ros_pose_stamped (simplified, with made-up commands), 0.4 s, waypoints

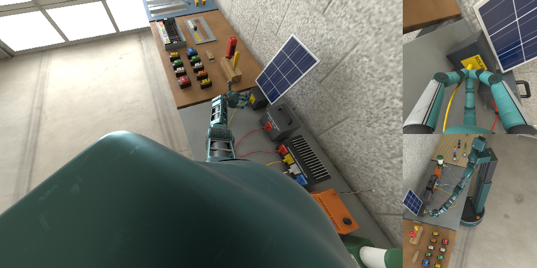R 676 213 61, 77 -51 -38, -32 -83 46, 1, tips 0 -10 153, 5 3 151, -9 5 152. Base. Head 41 64. Camera 76 41 769, 33 29 -90, 66 -75 0
pose: {position: {x: 0.6760, y: 0.2127, z: 0.0613}, orientation: {x: 0.831, y: -0.026, z: 0.471, w: 0.293}}
gripper: {position: 0.0010}
thumb: {thumb_x: 0.0000, thumb_y: -0.0099, thumb_z: 0.1526}
index: {index_x: 0.0052, index_y: 0.0030, index_z: 0.1514}
middle: {middle_x: -0.0091, middle_y: 0.0053, middle_z: 0.1525}
base: {forward: 0.0000, left: 0.0000, turn_left: 0.000}
head: {pan: 0.723, tilt: 1.120}

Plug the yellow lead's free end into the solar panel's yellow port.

pose: {position: {x: 0.6774, y: 0.2108, z: 0.0612}, orientation: {x: 0.832, y: -0.026, z: 0.471, w: 0.293}}
gripper: {position: 0.0173}
thumb: {thumb_x: 0.0000, thumb_y: -0.0187, thumb_z: 0.1526}
index: {index_x: 0.0156, index_y: 0.0092, index_z: 0.1524}
middle: {middle_x: -0.0161, middle_y: 0.0093, middle_z: 0.1525}
